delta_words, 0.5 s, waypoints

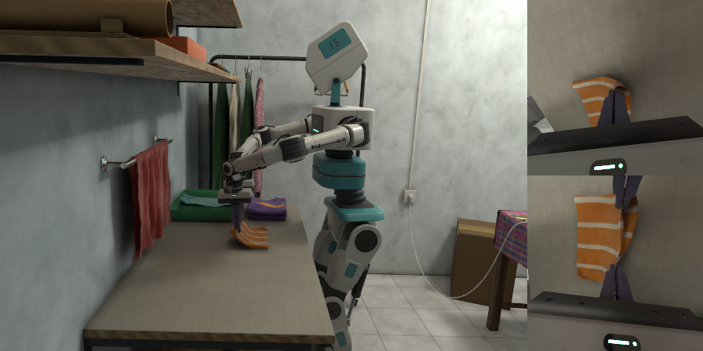R -86 554 1733, 7 99 -14, -99 8 8, 3. L -91 554 1589, 8 99 7, -99 7 7, 2. Base. Camera 1349, 1 20 98, 100 -3 0

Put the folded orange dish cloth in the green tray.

R left 5 up 130 away 23 ccw 6 tipleft 11 close 1 L right 5 up 132 away 23 tipnear 1 ccw 6 tipleft 11 close 1 B500500500
